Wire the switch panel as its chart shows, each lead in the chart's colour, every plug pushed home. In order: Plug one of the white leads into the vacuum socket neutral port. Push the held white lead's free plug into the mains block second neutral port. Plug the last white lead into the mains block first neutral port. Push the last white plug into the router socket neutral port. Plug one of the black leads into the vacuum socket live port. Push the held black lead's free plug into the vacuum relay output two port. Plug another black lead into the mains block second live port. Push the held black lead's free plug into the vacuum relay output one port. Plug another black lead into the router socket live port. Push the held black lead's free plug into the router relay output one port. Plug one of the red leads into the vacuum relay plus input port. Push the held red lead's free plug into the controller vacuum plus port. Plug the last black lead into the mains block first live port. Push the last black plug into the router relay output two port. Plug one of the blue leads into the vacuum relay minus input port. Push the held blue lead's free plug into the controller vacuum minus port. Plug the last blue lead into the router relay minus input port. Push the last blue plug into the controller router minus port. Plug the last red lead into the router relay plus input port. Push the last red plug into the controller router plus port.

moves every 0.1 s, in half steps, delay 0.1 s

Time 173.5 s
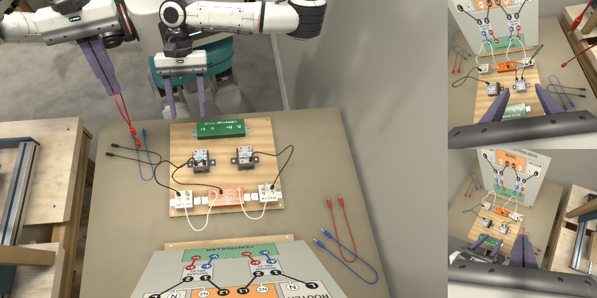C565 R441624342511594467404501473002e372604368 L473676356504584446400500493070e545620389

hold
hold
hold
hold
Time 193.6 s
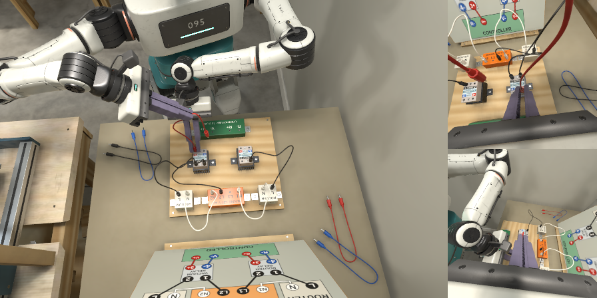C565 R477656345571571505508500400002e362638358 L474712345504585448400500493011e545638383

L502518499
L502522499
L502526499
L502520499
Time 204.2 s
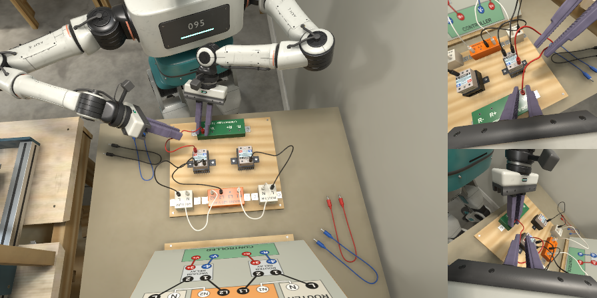C565 R462699354571570505548457424015e345651379 L478719364487584447403500523019e559645387

Re501500502
hold
hold
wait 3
Re511608504
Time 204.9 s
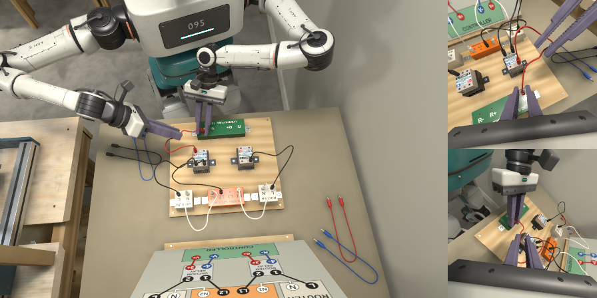C565 R462699354571570505548457424015e345651379 L478719364487584447403500523019e559645387

Re520638504
Re523660512
Re528680526
R470496478505516496509e525674542 L501498502502500499500
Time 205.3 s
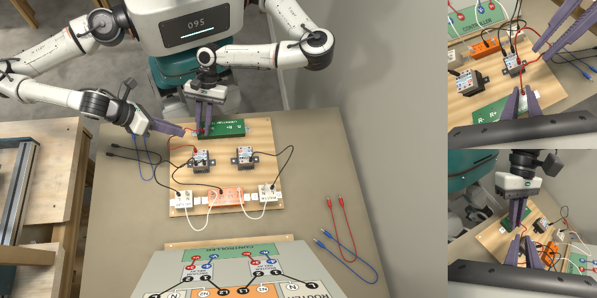C565 R465699356569572509554457427015e348657375 L478719364487584447403500523019e559645387

R431472470510526499500e505628564 L502484509509500498500
R396454468520536504500e491576572 L503472516517500496500
R395448477535550512500 L504458520520500496500
R417454487550558518500 L504448520519498494500
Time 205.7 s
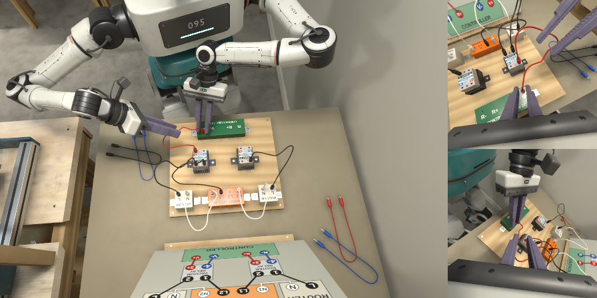C565 R458694354570571506547461421024e349676381 L479716366488587452403500523019e560642388

R461468494551556519500 L505430515515498495500
R479476494548556519500 L503416513509500498500
R480478496544558517500 L504404510506500498500
R480480496543560516500 L502398509506500498500
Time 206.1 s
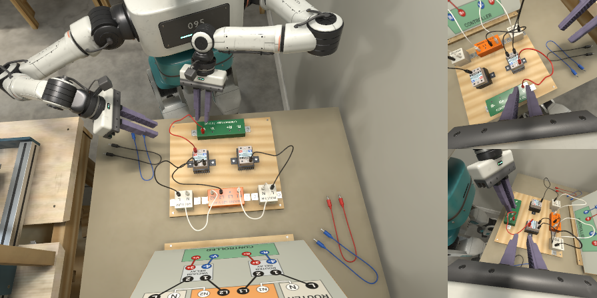C565 R446687351562578505510498400024e345665382 L480701370491592462403500523019e560632390

R479480494541560517500 L501404507504500499500
R479480494540560516500 L502416509503500500500
R480482496537562515500 L502436506503500500500
R480484496536564517500 L500456503
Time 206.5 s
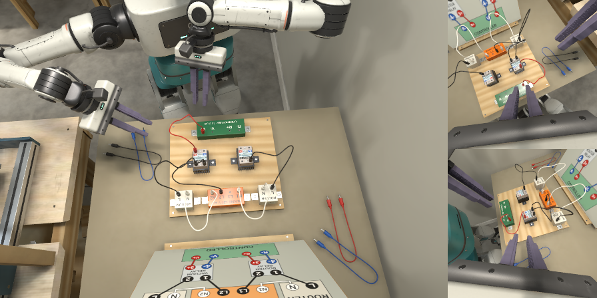C565 R441682350552585504458529414024e343646383 L480678372491593465403500523019e561621394

R479490494536564517500 L500480500
R480498496534566515500
R480508496532566515500
R479516494529566515500e505470503 L500500500
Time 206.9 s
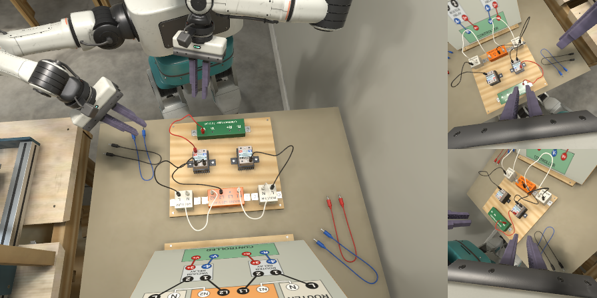C565 R437680349543590503420539454024e344634384 L480674372492594466403500523019e561620395

R479524494527568516500e506476500
R479534494526570517500e507470502
R479540494523570517500e508466503
R479542494522570516500e510466502
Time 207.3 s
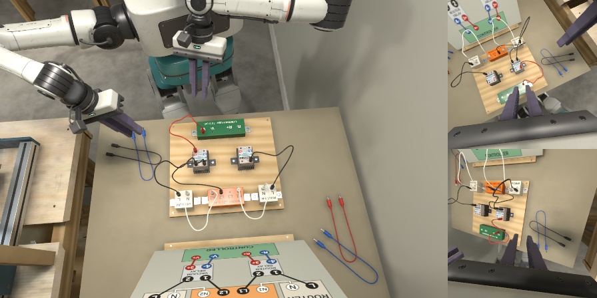C565 R432687348532595502406532508024e346627384 L480674372492594466403500523019e561619395

R479544494520570514500e513462502
R479544494517570514500e518456500
R480544496516572515500e522456494
R480542496513572515500
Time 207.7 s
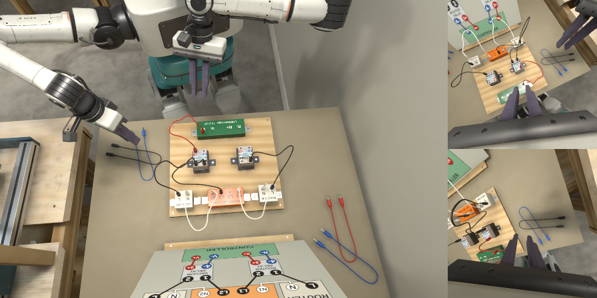C565 R428696346523597502421517559024e350618384 L480674372492594466403500523019e561619395

R479544494510572515500
R479542494510572515500
R478542496509574513500
R479542494506574513500
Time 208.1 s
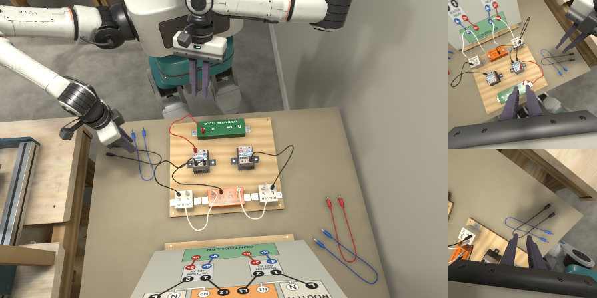C565 R423706345512599501463503593024e357609381 L480674372492594466403500523019e561619395

R480540496505570515500
R483536496503562513500
R488528495499548508500
R492518497500532506500
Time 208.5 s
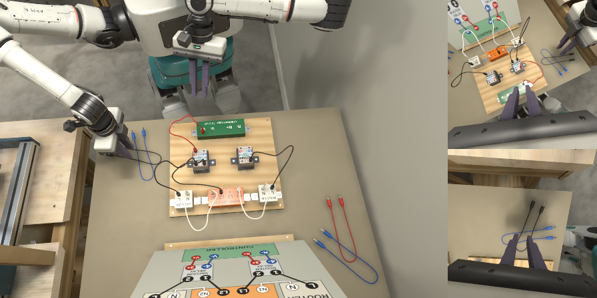C565 R419714344502600501512499599024e367602376 L480674372492594466403500523019e561619395

R494508500500516503500
hold
hold
R498504501500500500493
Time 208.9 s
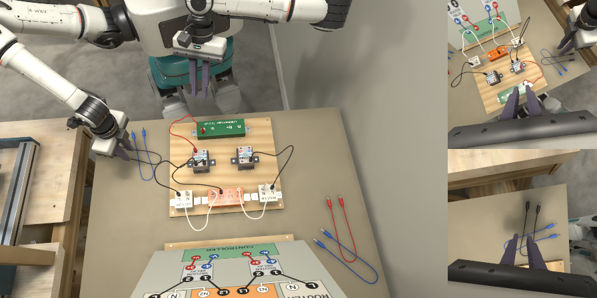C565 R418716344500600500523500597024e368601375 L480674372492594466403500523019e561619395

R493518504500502500500
R484534509500504500500
R479544510500506500500
R479546510500506500500
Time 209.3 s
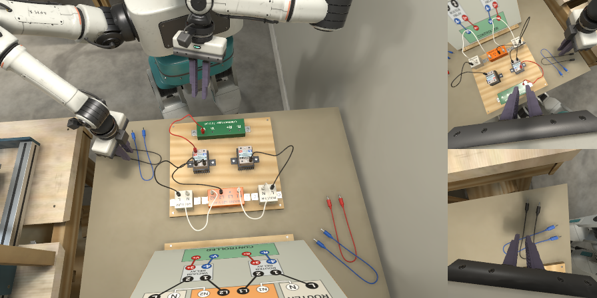C565 R416721345500600500525500597017e368602373 L480674372492594466403500523019e561619395

R488542508e523498478
R495534504e553480473
R499524498e559476473
R499516498e547482481
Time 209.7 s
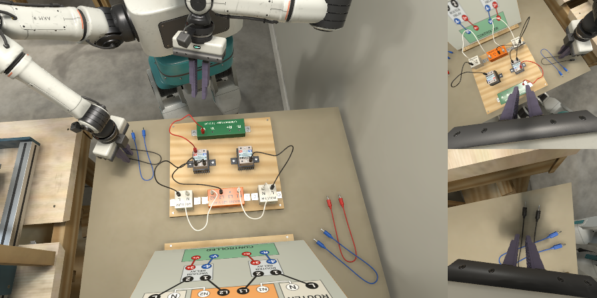C565 R413730347500600500527500596017e377600367 L480674372492594466403500523019e561619395

R500512500e534490487
R500510500e523494490
L500500500
R500502500
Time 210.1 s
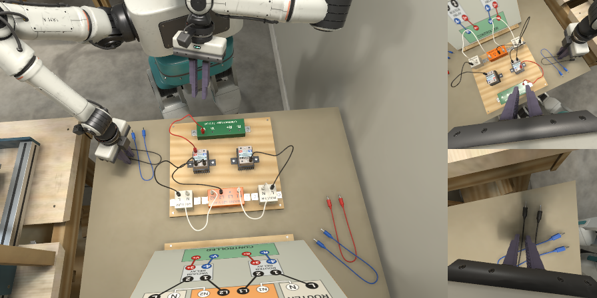C565 R413732346500600500527500596017e382599365 L480674373492594466403500523019e561619395

hold
R500502500500500500483
hold
hold
hold
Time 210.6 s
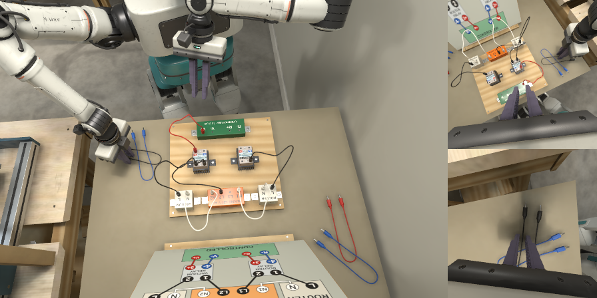C565 R413732347500600500527500596002e383598365 L480674373492594466403500523019e561620395

hold
hold
hold
hold
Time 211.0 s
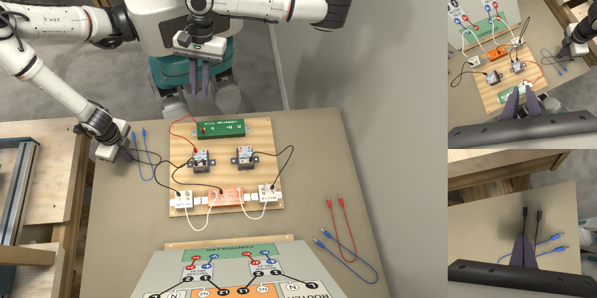C565 R413732347500600500527500596002e383598365 L480674373492594466403500523019e561620395

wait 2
R500494500 L500502476496492498500
R500482500e473500518 L501504449492486499500
R497468500500494500500e451504532 L501504428487480501500
R498458501500488500500e443506541 L502504416484476500540
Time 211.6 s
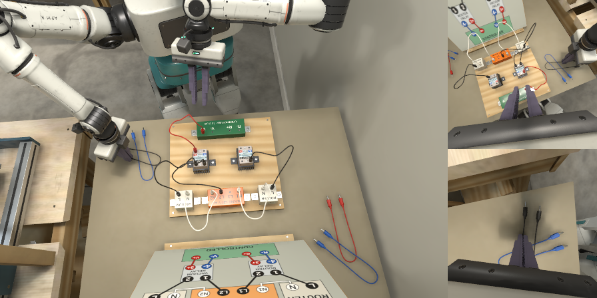C565 R413729347500600500526500596002e380598367 L481675365495592462401501516019e559619394

R497446503500480500500 L502504414482476500540
R494436502500474500500 L503504415480476501540
R493424504501468502500 L502502429483480502540
R491414505501462502500 L501500446486486502526
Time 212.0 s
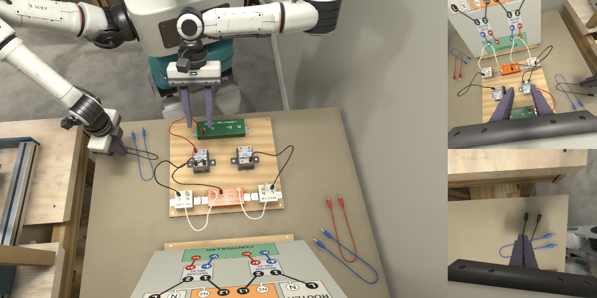C565 R412716347500600499510501600002e369598378 L481676347502587450400501498055e555619392

R491402505500454500500 L501500470491492502500
R491392505500448500500
R492382507500442500500
R497378505498436501500
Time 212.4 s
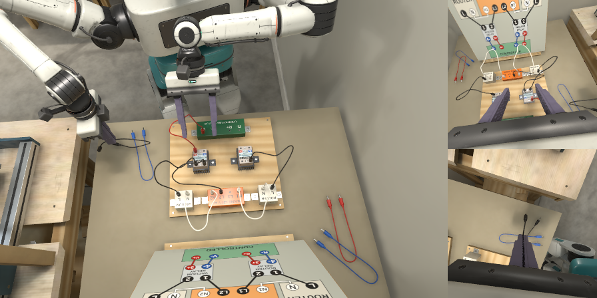C565 R410694348501600499474501597002e360598394 L481676342504584446400500493070e552620391

R502378506496432501500
R508378503496430501500
R514378501493430501500
R523378502490428501500
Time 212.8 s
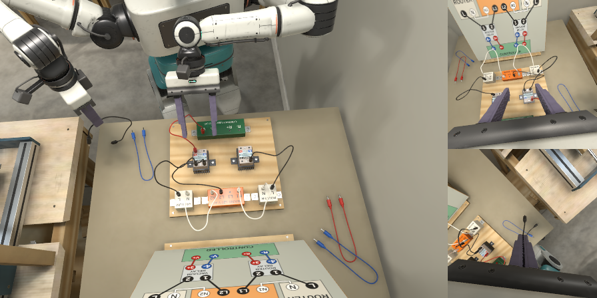C565 R411667349502600495430505571002e355600403 L481676342504584446400500493070e553620391

R531380499487428503500
R540384497486430502500
R550388494484432500500
R556394491482432500500
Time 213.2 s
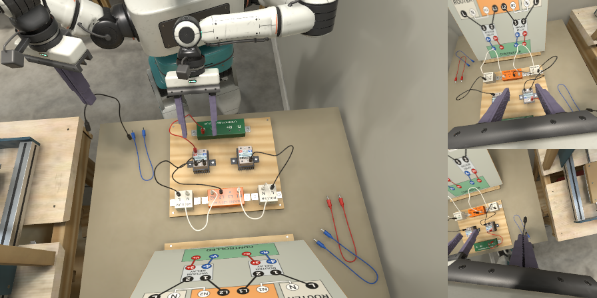C565 R419642349505599487403508524002e358597403 L481676342504584446400500493070e553620391

R563404488483432499500
R571414484485434497500
R575424480485436495500
R577434479485436495500
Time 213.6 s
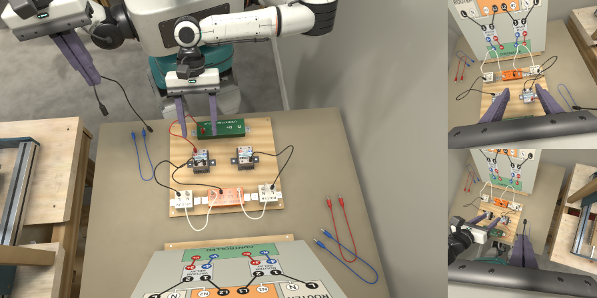C565 R434619347516597480406509468002e368589398 L481676342504584446400500493070e553620391

R578444474486438491500
R580454473487438488500e533494450
R580464470487440485500e529502445
R579472469490442482500
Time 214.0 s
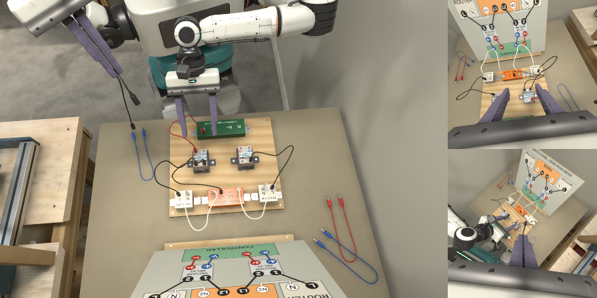C565 R451609341533593482432510428002e376587388 L481676342504584446400500493070e553620391

R580478467490442479500
R577484467489444478500
R570490468488450476500
R564492471488456476500
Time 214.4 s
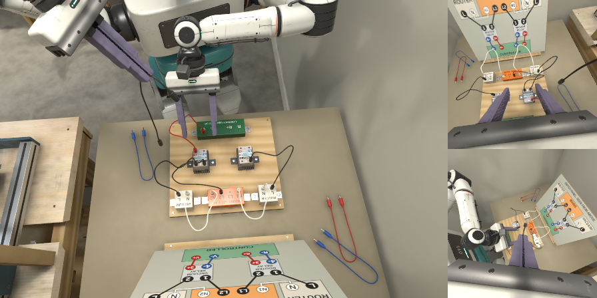C565 R468605334552585493469511406002e383589377 L481676342504584446400500493070e553620391

R557492474489462478500
R551492477489468481500
R544494480488472484500
R537496484490478485500
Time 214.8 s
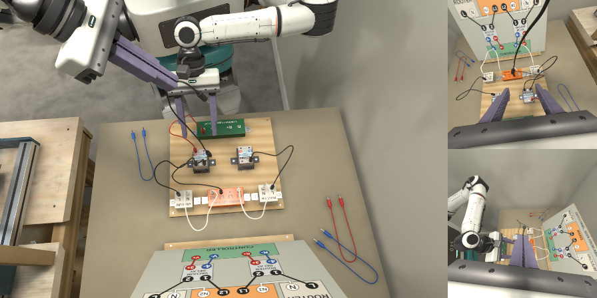C565 R478604330563577501493507400002e386592370 L481676342504584446400500493070e553620391

R528496486491484487500
R521496490494486490500
R513496494496490493500
R510498496
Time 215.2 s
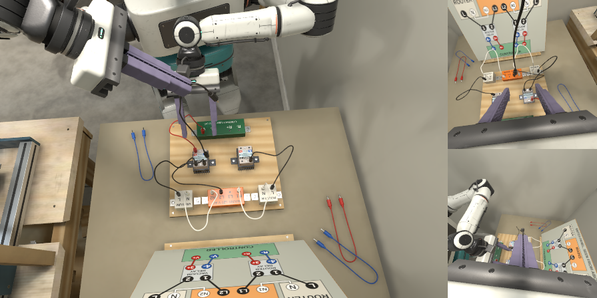C565 R484603327570572505506501400002e389595366 L481676342504584446400500493070e553620391

R504500499499498498500
hold
hold
hold
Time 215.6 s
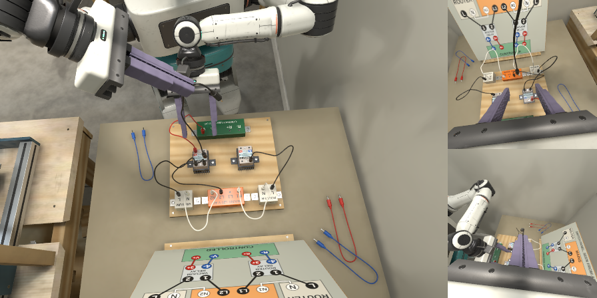C565 R485603327571571505508500400002e389595365 L481676342504584446400500493070e553620391

hold
hold
hold
hold
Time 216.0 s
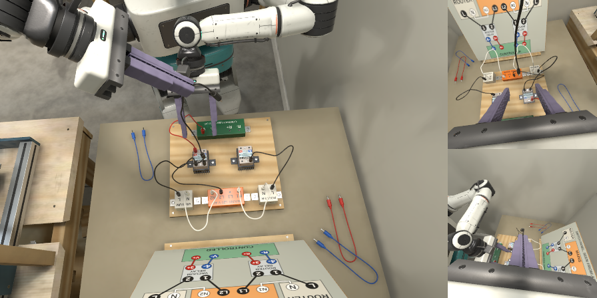C565 R485603327570571505508500400002e389595365 L481676342504584446400500493070e553620391

hold
hold
hold
hold
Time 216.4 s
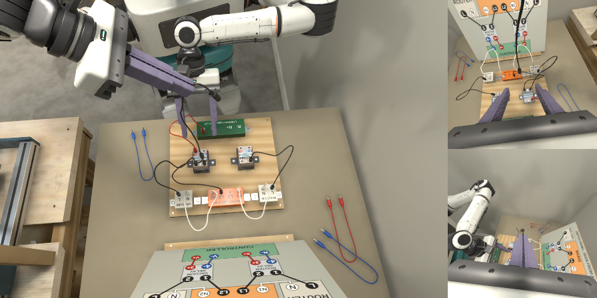C565 R485603327570571505507500400002e389595365 L481676342504584446400500493070e553620391

hold
hold
hold
hold
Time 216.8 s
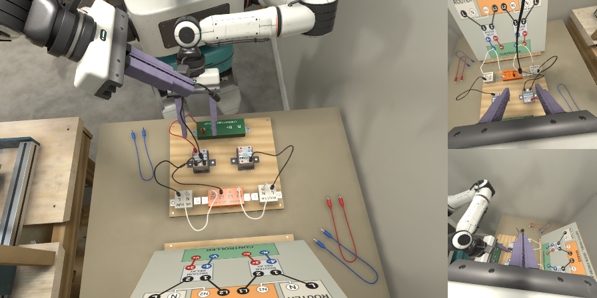C565 R485603327570571505507500400002e389595365 L481676342504584446400500493070e553620391

hold
hold
L502504477500500500470
L502506453500500500464
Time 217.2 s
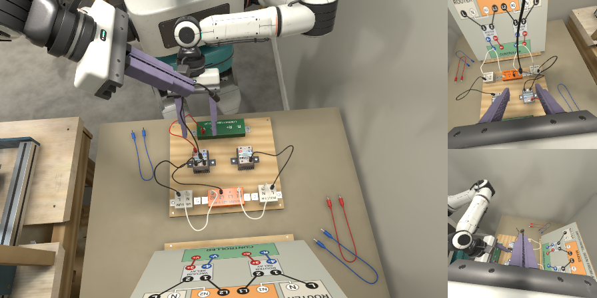C565 R485603327570571505507500400002e389595365 L482676340504584446400500493070e552620391

L503508445
L504508446
L503506452
L502504459
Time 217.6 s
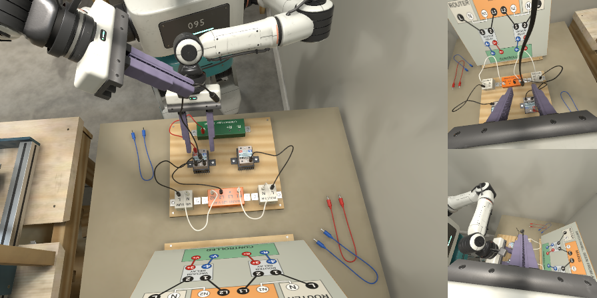C565 R485603327570571505507500400002e389595365 L482678328504584446400500493034e550623389

L502502477
hold
L500500500
L500500500500500500466
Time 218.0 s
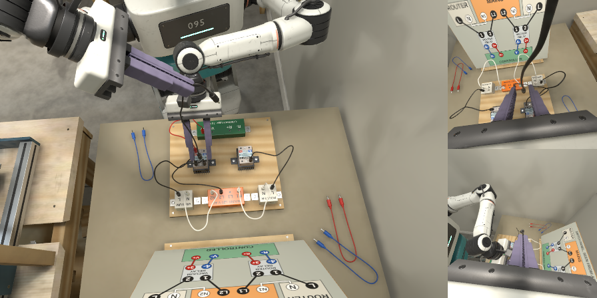C565 R485603327570571505508500400002e389595365 L483678325504584446400500493034e550624388

hold
hold
hold
hold
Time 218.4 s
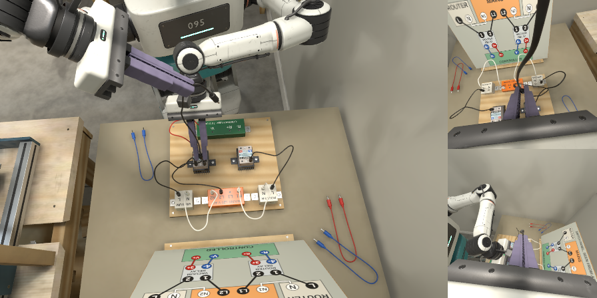C565 R485603327570571505507500400002e389595365 L483678325504584446400500493011e550624388

hold
hold
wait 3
R515524490 L518508487
R531548478 L539520472
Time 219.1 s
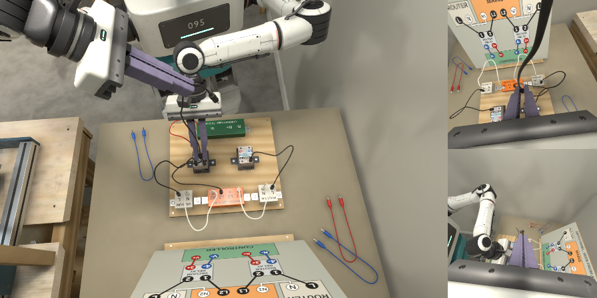C565 R486605327570571505507500400002e389596365 L484679324504584446400501493011e551624388

R549568465 L561532458
R558574460e525524465 L572540451
R554580464 L564556455
R542584472 L551572464
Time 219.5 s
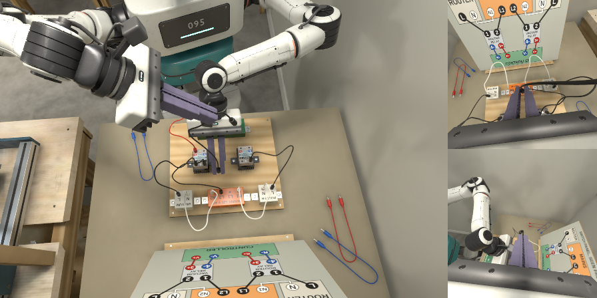C565 R496618320570571506508500400002e393599360 L496686316504584446400500493011e557629390

R524590482 L530586479
R509590492 L513590491
R500582497 L503582497
R500566500 L500566500
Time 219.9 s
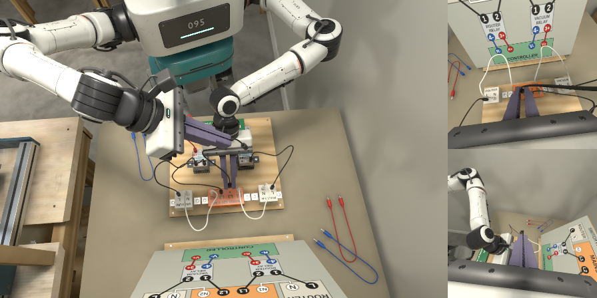C565 R501638317571571505508500400002e393604355 L502705312504584446400501493011e561638389

R500548500 L498548501
R500534500 L498534501
R498518501 L498516501
L500504500
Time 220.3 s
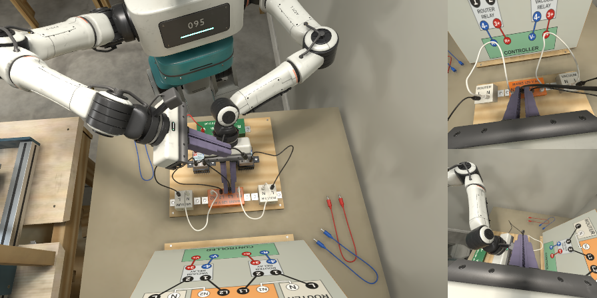C565 R501648317570571505508500400002e390608353 L502714312504584446400500493011e561644388

hold
hold
hold
hold
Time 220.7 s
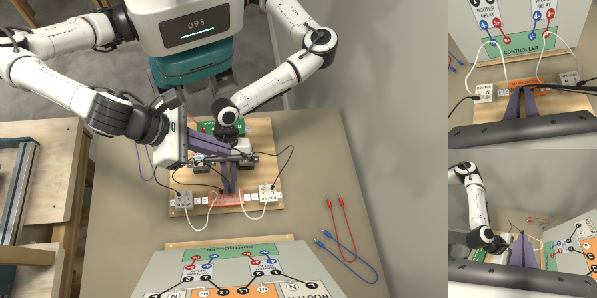C565 R501648317570571505507500400002e390608353 L502714312504584446400500493011e561645388

hold
L503502500
L503506500
L503510500
